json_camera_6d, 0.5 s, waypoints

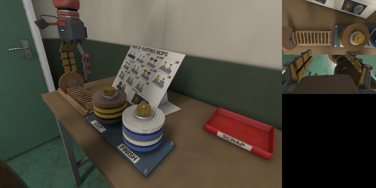R -237 -75 499, -4 90 43, 76 31 -57, 121. Base. Camera 344, 4 -90 -44
{"arm": {"position": [-0.237, -0.075, 0.499], "rotation": [0.647, -0.308, 0.697, 0.761, 0.310, -0.570], "gripper": 0.121}, "base": [0.000, 0.000, 0.000]}

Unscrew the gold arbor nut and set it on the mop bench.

{"arm": {"position": [-0.190, -0.081, 0.478], "rotation": [0.995, 0.080, -0.060, -0.089, 0.434, -0.897], "gripper": 0.058}, "base": [0.000, 0.000, 0.000]}
